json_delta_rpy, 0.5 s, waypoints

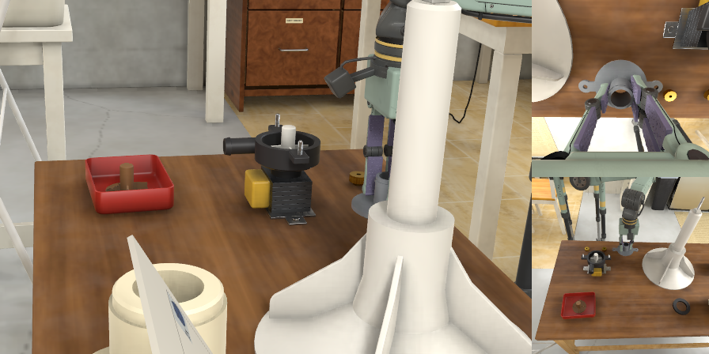R 647 157 738, 0 0 -100, -21 -98 0, 31. Camera 1212 950 1106, -42 -83 -35, -90 44 4

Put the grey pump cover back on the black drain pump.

{"arm": {"position": {"x": 27.0, "y": -79.1, "z": 96.9}, "rotation": {"roll": 0.0, "pitch": 0.1, "yaw": 0.0}, "grip": 0.17}}
